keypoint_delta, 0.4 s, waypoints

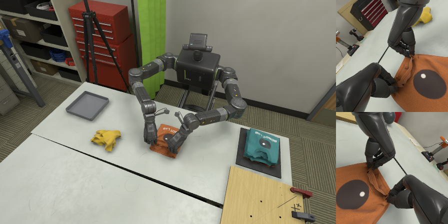R -59 979 669, 3 100 5, 11 5 -99, 0, tips 15 41 126, 20 52 126, 4 52 126, -13 47 122, -28 49 109. L 52 977 622, 2 100 4, 82 -3 58, 0, tips 16 -38 126, 23 -50 126, 4 -46 125, -13 -47 122, -28 -49 109. Base. Camera 1026, 2 73 68, 100 -2 0

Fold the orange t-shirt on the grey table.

R496502495504500507504501507t504535483i499480491m501490495r500501500l500501500 L497504492506498510506499510t504464482i496517492m501508496r500500500l500500500 B500500500
